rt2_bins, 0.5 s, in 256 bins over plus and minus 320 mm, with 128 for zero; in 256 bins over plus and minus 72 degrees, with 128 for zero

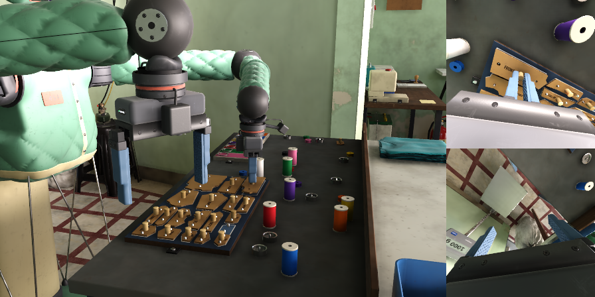R 842 -542 1041, 0 0 -100, 45 89 0, 110. L 741 66 843, 0 0 -100, 40 -92 0, 11. Camera 1152 -1035 1250, -40 88 -27, 91 41 -1

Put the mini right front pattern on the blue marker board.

0 128 128 128 128 128 128 1 128 128 125 128 128 128 194
